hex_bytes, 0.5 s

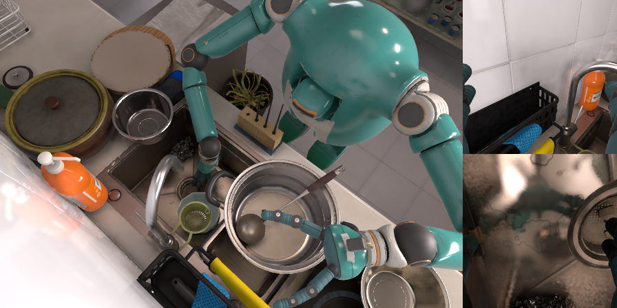R -46 1202 480, -4 100 2, -65 -2 -76, 126, tips 0 -72 146, 12 72 147, -12 72 147. L 96 577 77, -99 7 -9, -9 3 100, 126, tips 0 75 145, 12 -74 147, -12 -74 147. Base. Camera 1228, 3 91 42, 100 -4 0

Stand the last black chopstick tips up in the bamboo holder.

8047F88278008008000008007F17FC800800800800800800800800800800800800000800800800800800800800800800800800800
